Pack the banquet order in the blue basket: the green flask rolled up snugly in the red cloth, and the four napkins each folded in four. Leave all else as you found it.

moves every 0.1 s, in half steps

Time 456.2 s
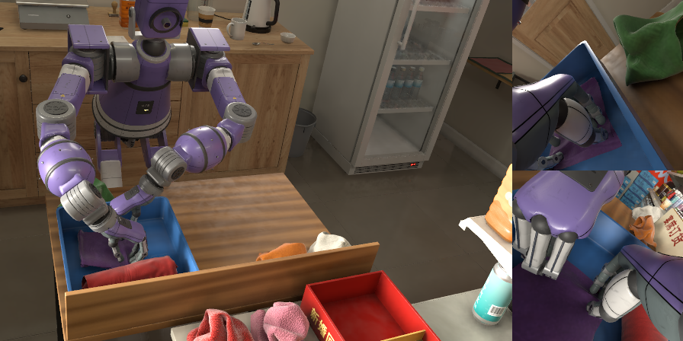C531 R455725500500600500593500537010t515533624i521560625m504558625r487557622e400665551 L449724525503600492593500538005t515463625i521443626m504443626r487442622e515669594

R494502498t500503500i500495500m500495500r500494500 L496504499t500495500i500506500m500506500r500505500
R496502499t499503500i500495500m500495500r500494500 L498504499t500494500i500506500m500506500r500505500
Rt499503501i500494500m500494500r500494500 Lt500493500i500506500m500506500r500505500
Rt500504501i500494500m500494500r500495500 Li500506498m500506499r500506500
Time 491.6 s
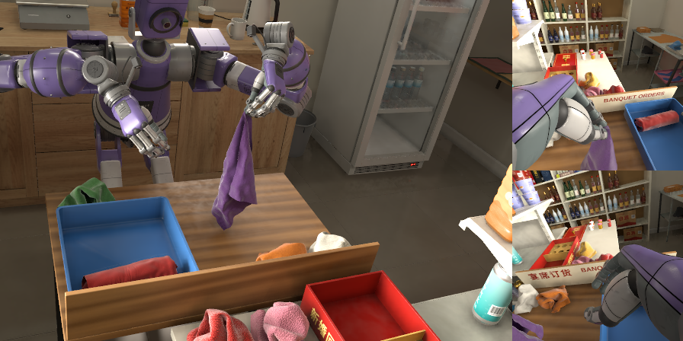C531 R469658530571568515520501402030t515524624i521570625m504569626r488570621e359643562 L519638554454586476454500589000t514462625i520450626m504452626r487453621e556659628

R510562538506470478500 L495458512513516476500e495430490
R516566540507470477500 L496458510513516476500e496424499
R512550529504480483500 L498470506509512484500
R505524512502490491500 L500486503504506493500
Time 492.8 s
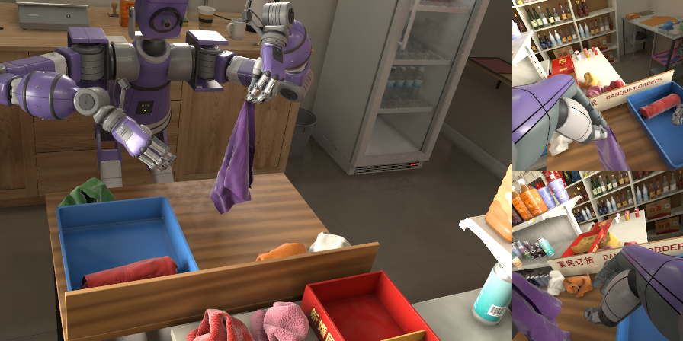C531 R472669537576557531538500407030t515524624i521570625m504569626r488570621e353651564 L519631557465593486463500593000t514462625i520450626m504452626r487453621e554645626

hold
hold
hold
hold
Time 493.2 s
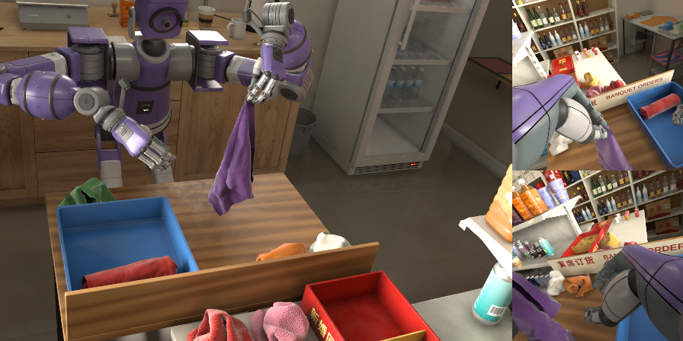C531 R472669537576557531538500407030t515524624i521570625m504569626r488570621e353651564 L519632557465593486463500593000t514462625i520450626m504452626r487453621e554645626

hold
hold
hold
hold
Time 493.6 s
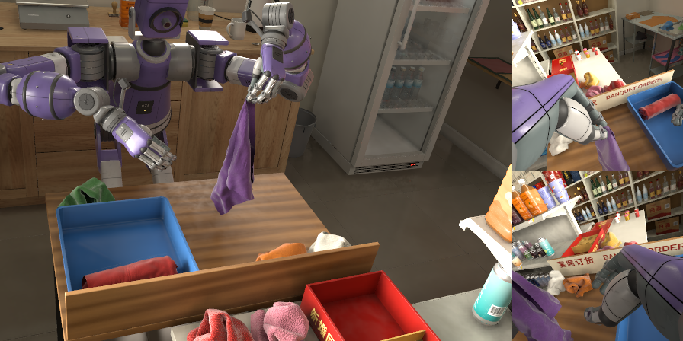C531 R472669537576557531538500407030t515524624i521570625m504569626r488570621e353651564 L519632557465593486463500593000t514462625i520450626m504452626r487453621e554645626

hold
hold
hold
hold
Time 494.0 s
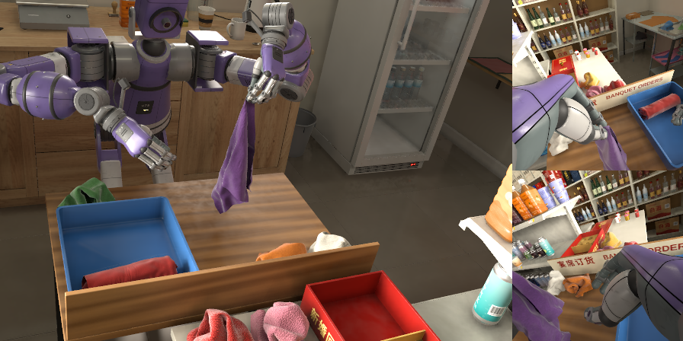C531 R472669538576557531538500407030t515524624i521570625m504569626r488570621e353651564 L519632557465593486463500593000t514462625i520450626m504452626r487453621e554645626

hold
hold
hold
hold
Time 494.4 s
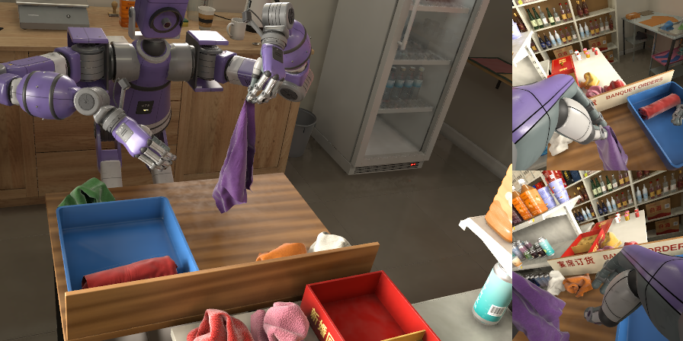C531 R472669537576557531538500407030t515524624i521570625m504569626r488570621e353651564 L519632557465593486463500593000t514462625i520450626m504452626r487453621e554645626

hold
hold
hold
hold
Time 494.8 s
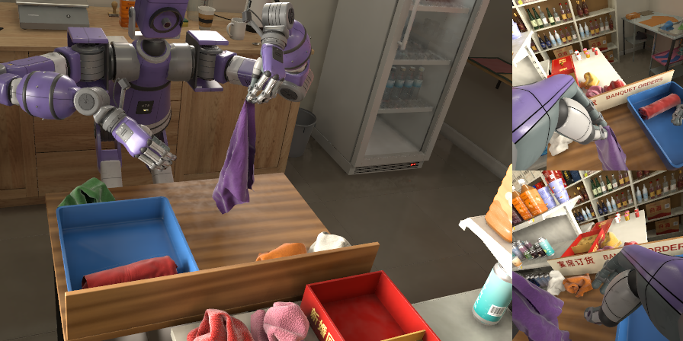C531 R472669537576557531538500407030t515524624i521570625m504569626r488570621e353651564 L519632557465593486463500593000t514462625i520450626m504452626r487453621e554645626

hold
hold
hold
hold
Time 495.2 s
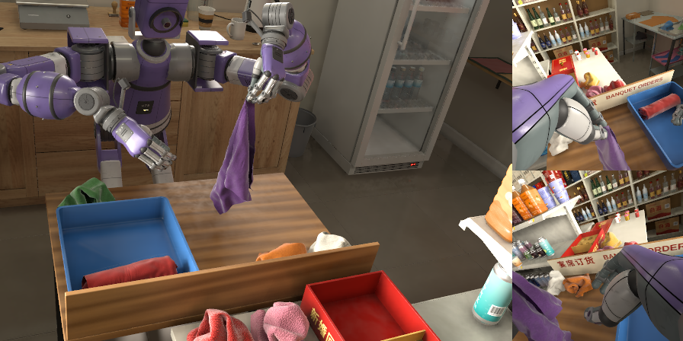C531 R472669537576557531538500407030t515524624i521570625m504569626r488570621e353651564 L519632557465593486463500593000t514462625i520450626m504452626r487453621e554645626

hold
hold
hold
hold
hold
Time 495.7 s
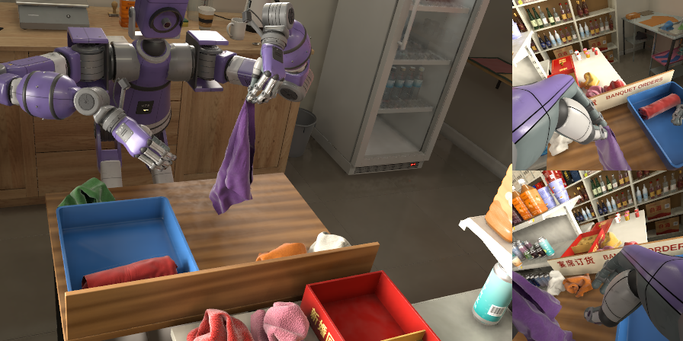C531 R472669537576557531538500407030t515524624i521570625m504569626r488570621e353651564 L519632557465593486463500593000t514462625i520450626m504452626r487453621e554645626

Le505494507
Le509474526
Le516462543
Le513458543
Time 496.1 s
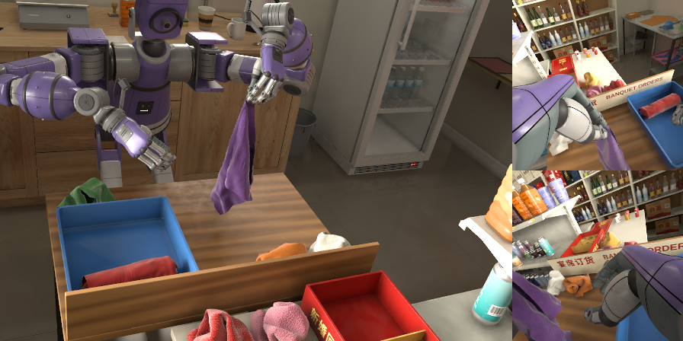C531 R472669537576557531538500407030t515524624i521570625m504569626r488570621e353651564 L519632556465593486463500593000t514462625i520450626m504452626r487453621e556641631

Le510458543
L500500500500500500500e506458539
Le503458537
L500500500e500456537
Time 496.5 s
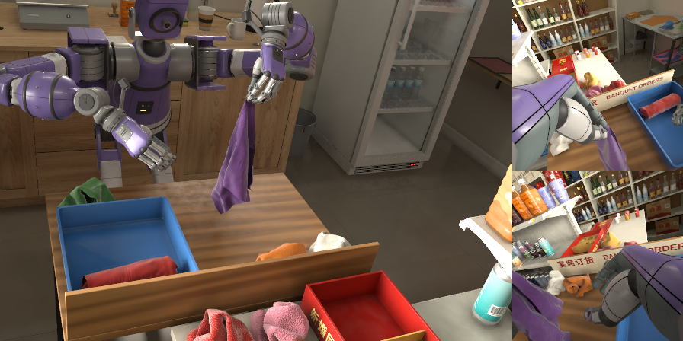C531 R472669537576557531538500407030t515524624i521570625m504569626r488570621e353651564 L519631557465593486463500593000t514462625i520450626m504452626r487453621e557632639

Le498458536
Le495460533
Le492460530
Le491462529
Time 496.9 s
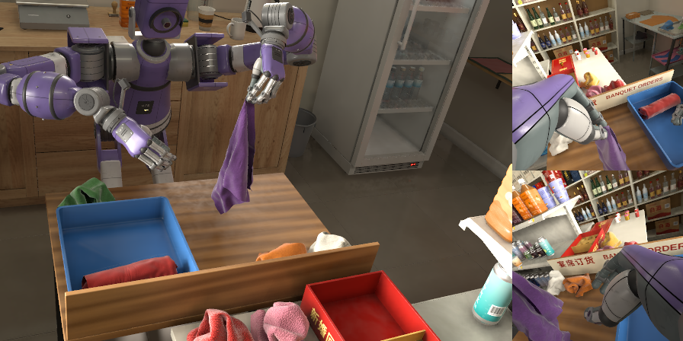C531 R472669537576557531538500407030t515524624i521570625m504569626r488570621e353651564 L519632557465593486463500593000t514462625i520450626m504452626r487453621e557623646

Le492470522
hold
hold
hold
hold
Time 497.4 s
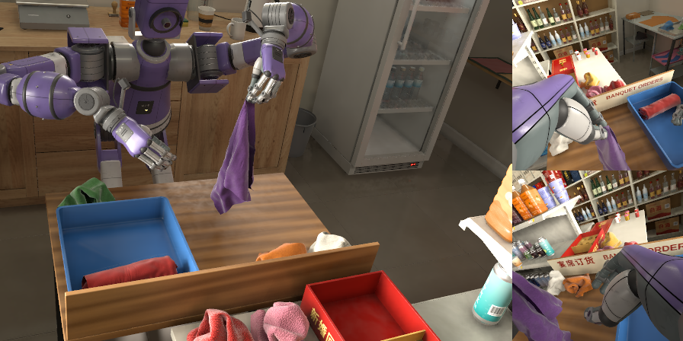C531 R472669537576557531538500407030t515524624i521570625m504569626r488570621e353651564 L519632557465593486463500593000t514462625i520450626m504452626r487453621e556620648

hold
L497502500507490492500
L494504498512482484500e484484473
R500500500 L491504498513476479500e479482460
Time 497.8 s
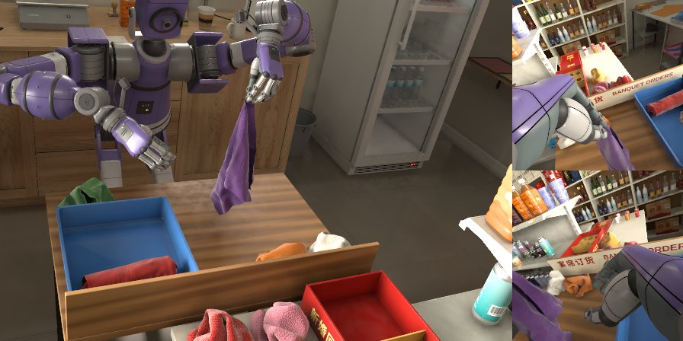C531 R472669538576557531538500407030t515524624i521570625m504569626r488570621e353651564 L519632557473596488455498589000t514462625i520449626m504452626r487453621e554618646

L493504496514476481500e477486456
L493504496516476479500e474484454
L493504496516476479500e473486452
L493506496514476481500e471488454
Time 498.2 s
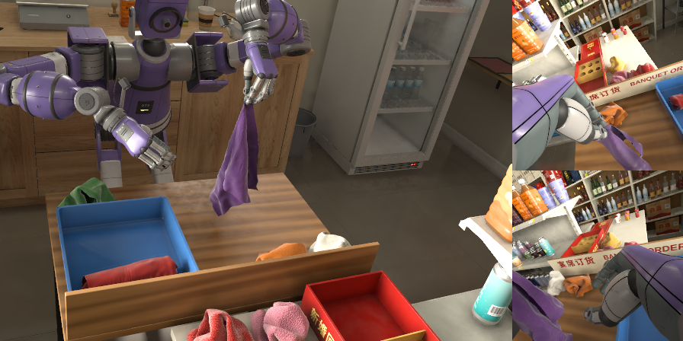C531 R472669538576557531538500407030t515524624i521570625m504569626r488570621e353651564 L518633556488599495440497580000t514462625i520449626m504452626r487453621e549615637

L493508496514476481500
L493506496516476479500
L493504496516476479500
L493506496516476479500
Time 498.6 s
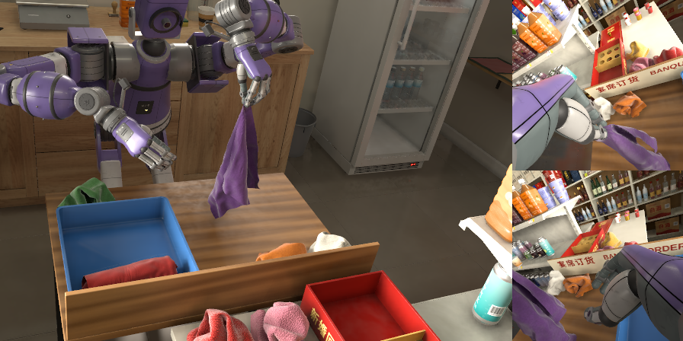C531 R472669538576557531538500407030t515524624i521570625m504569626r488570621e353651564 L517635556503600505427498568000t514462625i520449626m504452626r487453621e541611629

L493506496514478483500
L495504496509486489500
hold
L502500501
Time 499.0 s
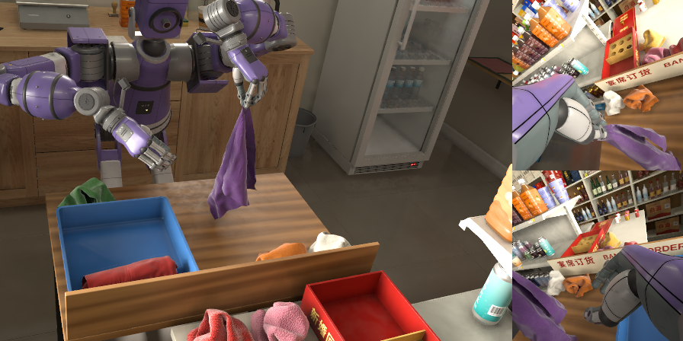C531 R472669538576557531538500407030t515524624i521570625m504569626r488570621e353651564 L517635555508599511421500561000t514462625i520449626m504452626r487453621e536608624

hold
hold
hold
hold
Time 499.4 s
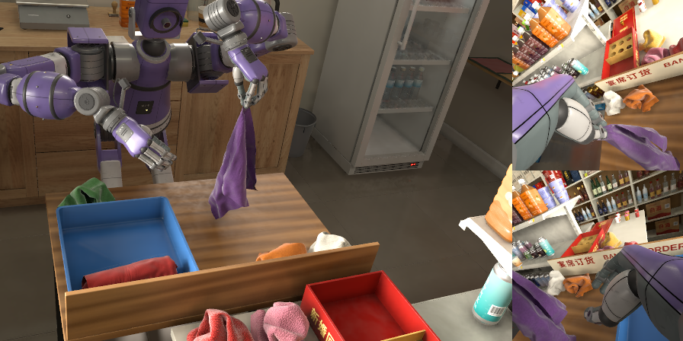C531 R472669538576557531538500407030t515524624i521570625m504569626r488570621e353651564 L517635556508599511421500562000t514462625i520449626m504452626r487453621e536608624

hold
hold
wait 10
L499488504490494499500
L498476509480490501500
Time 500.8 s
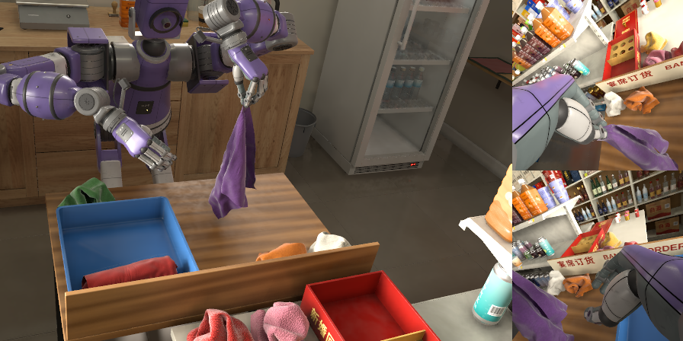C531 R472669537576557531538500407030t515524624i521570625m504569626r488570621e353651564 L516634556508599507420503560000t514462625i520449626m504452626r487453621e536608625

L497468513475488502500
L497470513475488502500
L495470512476488500500
L498472511477488502500
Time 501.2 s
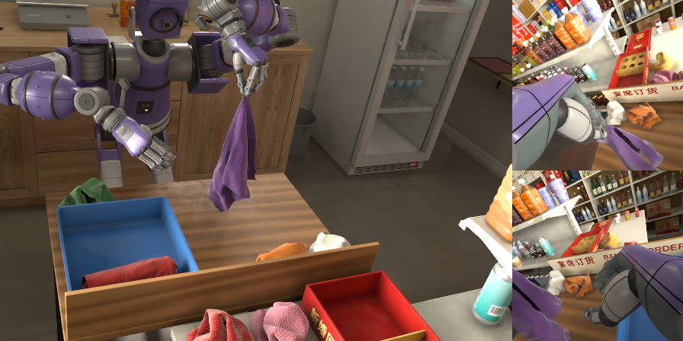C531 R472669538576557531538500407030t515524624i521570625m504569626r488570621e353651564 L516627558508599489415512551000t514462625i520449626m504452626r487453621e538606629

L497470513476486500500e503486524
L497472513477488502500
L496482507486492501500
hold
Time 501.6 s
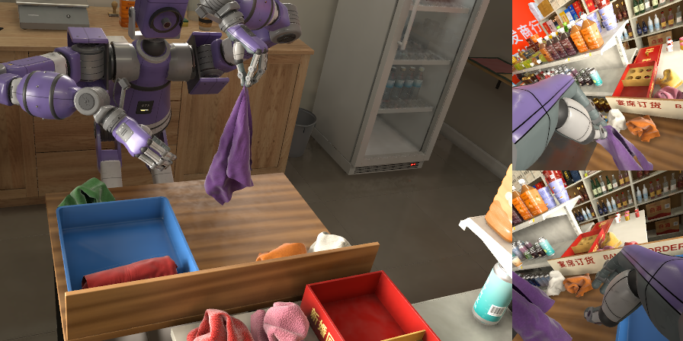C531 R472669538576557531538500407030t515524624i521570625m504569626r488570621e353651564 L515623559508597477411517543000t515462625i520449626m504452626r487453621e539604633

hold
L501500498500500500500
hold
hold
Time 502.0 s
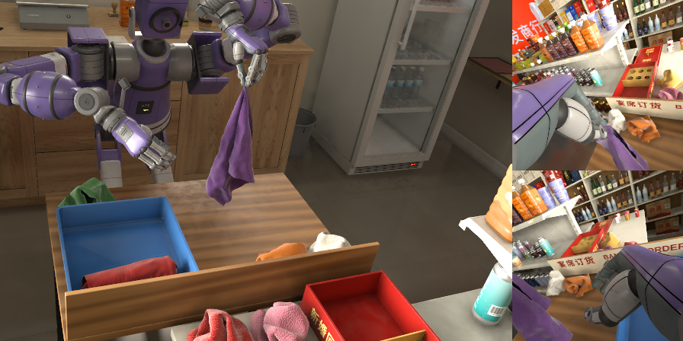C531 R472669538576557531538500407030t515524624i521570625m504569626r488570621e353651564 L515623559508597477411517543000t515462625i520449626m504452626r487453621e539604633

hold
hold
hold
hold
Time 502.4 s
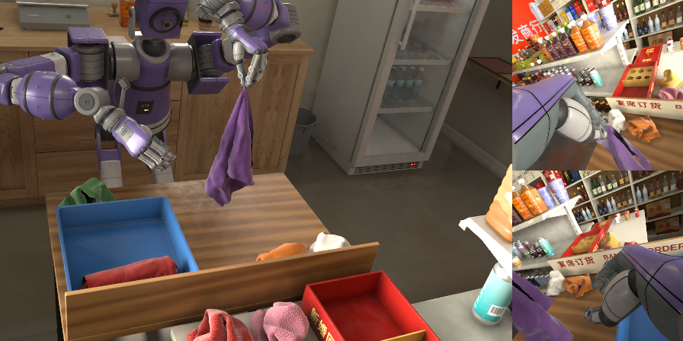C531 R472669538576557531538500407030t515524624i521570625m504569626r488570621e353651564 L515623559508597477411517543000t515462625i520449626m504452626r487453621e539604633

hold
hold
hold
hold
